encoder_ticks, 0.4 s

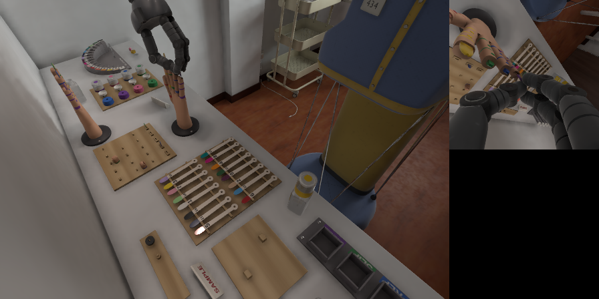R joints 123 59 -117 113 -60 39 17, 663 -252 1043, -13 52 -84, -69 57 45, 0, tips 0 -7 175, 15 6 177, -15 4 177. Torso joints 614. Base. Camera 853 332 1365, -32 -58 -75, -85 53 -5
3448,2718,711,3335,1362,2496,2238,0,0,-7,175,15,6,177,-15,4,177,614,0,0,2048

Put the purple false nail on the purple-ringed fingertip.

3439,2719,712,3330,1366,2502,2243,0,0,0,172,15,-3,173,-15,-1,174,614,0,0,2048
